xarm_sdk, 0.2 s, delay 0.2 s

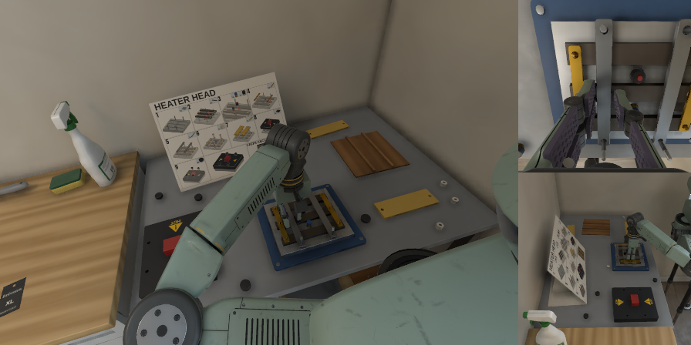R 538 82 903, 0 0 -100, -1 -100 0, 23. Base. Camera 160 205 1459, 71 -10 -69, -25 -96 -11
arm.set_servo_cartesian([538.5, 82.1, 902.8, 179.8, 0.1, -0.3])
arm.set_gripper_position(161)
base.move(0.0, 0.0, 0.0)

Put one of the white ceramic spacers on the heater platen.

arm.set_servo_cartesian([538.1, 11.7, 927.0, 179.8, 0.0, -0.3])
arm.set_gripper_position(201)
base.move(0.2, 0.0, 0.0)
